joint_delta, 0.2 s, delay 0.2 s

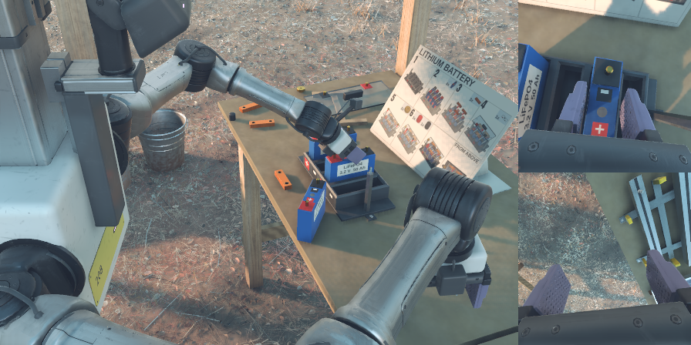R joints 100 31 -84 82 -83 98 -41, 597 -155 1218, 5 6 -100, 100 6 5, 94. L joints 76 74 -100 88 -134 36 62, 576 581 968, 65 23 -72, 34 -94 0, 43. Torso joints 400. Base. Camera 380 -727 1843, -4 81 -58, 100 2 -3

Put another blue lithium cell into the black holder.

L553530535540570571421500
